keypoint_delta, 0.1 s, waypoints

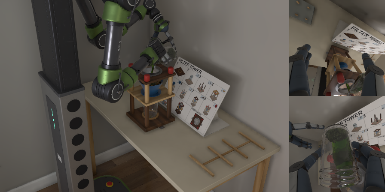R 102 793 1736, 36 66 66, 45 50 -74, 71, tips 0 -43 145, 12 44 146, -12 45 146. L 106 825 1918, 13 99 -11, 78 -17 -60, 126, tips 0 75 145, 12 -74 147, -12 -74 147. Base. Camera 1170, 0 52 86, 100 0 0

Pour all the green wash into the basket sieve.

R495500496511499492502484516t500533492i500471495m500471495 L501500500498502501498500501t500500500i500499500m500500500 B500500500
